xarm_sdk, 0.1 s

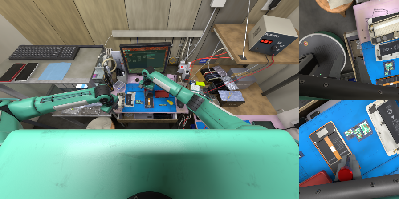R 575 34 62, -22 12 -97, 35 94 4, 6. L 395 237 136, 0 1 -100, 91 -42 0, 27. Base. Head 0 60. Camera 120 2 765, 50 0 -87, 0 -100 0
right.set_servo_cartesian([574.5, 33.7, 62.4, 177.6, -14.6, 160.3])
right.set_gripper_position(46)
left.set_servo_cartesian([394.5, 236.7, 136.0, -179.7, -0.3, 65.4])
left.set_gripper_position(207)
base.move(0.0, 0.0, 0.0)
head.move(-0.1, 60.1)

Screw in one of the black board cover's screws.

right.set_servo_cartesian([572.2, 31.4, 56.3, 177.9, -15.7, 129.8])
right.set_gripper_position(0)
left.set_servo_cartesian([394.9, 236.9, 135.8, -179.7, -0.3, 65.4])
base.move(0.0, -0.1, 0.0)
